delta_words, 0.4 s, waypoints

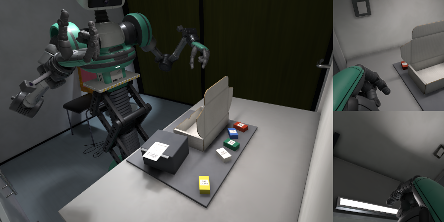R -200 3 468, 37 -90 -21, 89 41 -21, 32, tips 15 15 125, 15 79 126, 6 43 74, -10 40 66, -21 39 60. L 128 267 941, -27 84 -48, -74 14 66, 32, tips 15 -14 125, 15 -80 125, 6 -43 74, -10 -40 66, -22 -39 59. Base. Camera 1321, -5 47 88, 99 11 0

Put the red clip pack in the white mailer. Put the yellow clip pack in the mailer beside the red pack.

R right 7 down 57 near 43 tipaway 60 ccw 18 tipright 22 open 1t500500500i500500500m500500501r500500500l500499500 L right 0t500500500i501500500m500500500r500500500l500500500
